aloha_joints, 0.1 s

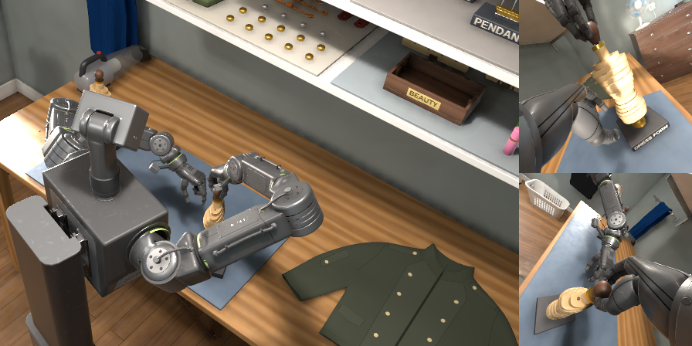R joints 122 28 -123 118 114 -27 -9, 410 15 319, 1 -2 -100, 14 99 -1, 24, tips 12 23 104, 20 60 105, 5 59 105, -8 33 50, -18 33 45. L joints 45 64 -68 117 98 -35 -25, 413 118 189, -9 -35 -93, -49 83 -26, 23, tips 12 -15 104, 13 -64 105, 5 -37 62, -9 -34 55, -18 -34 49. Torso joints 803. Base. Camera -422 -878 1596, 53 48 -70, 74 -66 11
[0.790, 1.113, -1.184, 2.045, 1.712, -0.605, -0.432, 0.28, 0.012, -0.015, 0.104, 0.013, -0.064, 0.105, 0.005, -0.037, 0.062, -0.009, -0.034, 0.055, -0.018, -0.034, 0.049, 2.130, 0.484, -2.151, 2.055, 1.990, -0.478, -0.152, 0.30, 0.012, 0.023, 0.104, 0.020, 0.060, 0.105, 0.005, 0.059, 0.105, -0.008, 0.033, 0.050, -0.018, 0.033, 0.045, 0.803, 0.000, 0.000, 0.000]

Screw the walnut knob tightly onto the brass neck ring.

[0.792, 1.111, -1.184, 2.044, 1.710, -0.607, -0.430, 0.28, 0.012, -0.015, 0.104, 0.013, -0.064, 0.105, 0.005, -0.037, 0.062, -0.009, -0.034, 0.055, -0.018, -0.034, 0.048, 2.217, 0.454, -2.236, 2.108, 1.850, -0.378, 0.138, 0.12, 0.012, 0.026, 0.104, 0.020, 0.059, 0.105, 0.005, 0.058, 0.105, -0.008, 0.033, 0.051, -0.018, 0.033, 0.046, 0.803, 0.000, 0.000, 0.000]
